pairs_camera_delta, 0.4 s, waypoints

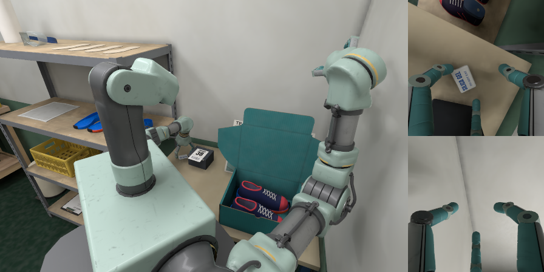R 385 -203 603, 42 -37 83, -69 -72 3, 75, tips 0 -45 147, 39 23 146, -39 23 146. L -138 93 1344, -14 69 71, -49 -67 56, 94, tips 0 55 147, 47 -27 146, -49 -27 147. Base. Camera 800, -1 -86 -51

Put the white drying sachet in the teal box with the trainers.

R: position x=+0 y=+0 z=+0 grip=+1 thumb thumb_x=+0 thumb_y=+0 thumb_z=+0 index index_x=+0 index_y=+0 index_z=+0 middle middle_x=+0 middle_y=+0 middle_z=+0 | L: position x=-2 y=+18 z=+9 rotation rx=+0.3 ry=-0.7 rz=+0.4 grip=+1 thumb thumb_x=+0 thumb_y=+0 thumb_z=+0 index index_x=+0 index_y=+0 index_z=+0 middle middle_x=+1 middle_y=+0 middle_z=+0 | base forward=+1 left=+0 turn_left=+0.0
